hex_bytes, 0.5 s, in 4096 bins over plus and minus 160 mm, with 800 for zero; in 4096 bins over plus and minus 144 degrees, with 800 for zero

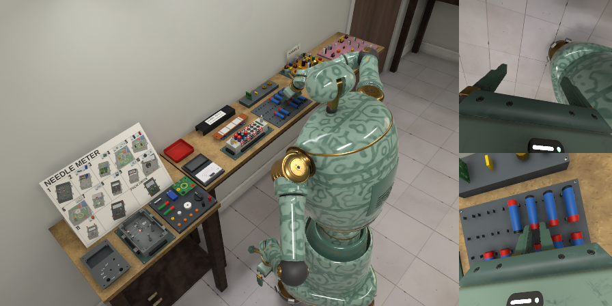R 204 1161 1500, -35 87 35, 71 0 71, 18. L 69 1486 714, 0 100 0, 70 0 71, 110. Base. Camera 1983, -5 71 70, 100 7 0

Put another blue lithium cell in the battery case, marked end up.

89D7AE6DA80A7E880FE52800800800800800800000800800800
